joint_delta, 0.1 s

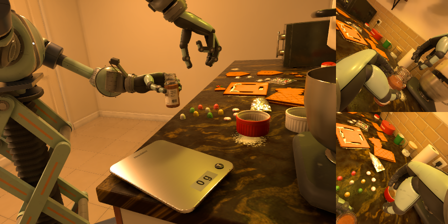R joints -25 132 17 107 91 -40 55, 572 -374 197, 1 0 -100, 99 -16 1, 42, tips 15 18 124, 24 75 125, 6 76 125, -10 40 66. L joints 56 -5 -83 92 -20 -56 153, 506 -307 123, 26 -95 -20, -97 -25 -7, 35, tips 15 -19 124, 21 -70 125, 4 -69 125, -12 -65 121. Torso joints 416. Camera 269 -941 281, 31 89 -33, 93 -36 -9

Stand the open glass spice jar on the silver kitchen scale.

R536491517587444451602499t500500500i500500500m500500500r500500500 L500500500499500500500485t501457483i500524492m501516493r500506498
